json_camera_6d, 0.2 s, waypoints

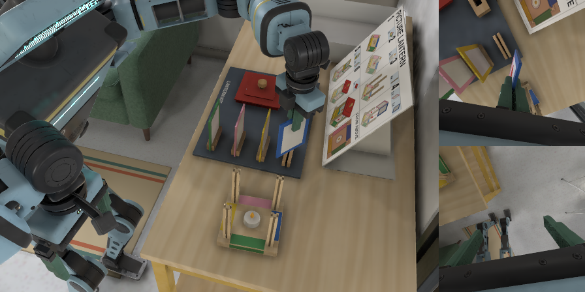R -216 151 684, 0 66 75, -39 69 -61, 110. L 176 -51 1006, 2 66 75, 54 62 -56, 3. Base. Camera 904, 0 -66 -75
{"right": {"position": [-0.216, 0.151, 0.684], "rotation": [0.922, 0.292, -0.256, -0.388, 0.690, -0.611], "gripper": 0.110}, "left": {"position": [0.176, -0.051, 1.006], "rotation": [0.839, -0.418, 0.349, 0.544, 0.621, -0.564], "gripper": 0.003}, "base": [0.000, 0.000, 0.000]}

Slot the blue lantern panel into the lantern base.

{"right": {"position": [-0.216, 0.151, 0.684], "rotation": [0.922, 0.292, -0.256, -0.388, 0.690, -0.611], "gripper": 0.110}, "left": {"position": [0.174, -0.048, 0.992], "rotation": [0.917, -0.310, 0.251, 0.398, 0.685, -0.610], "gripper": 0.000}, "base": [0.000, 0.000, 0.000]}
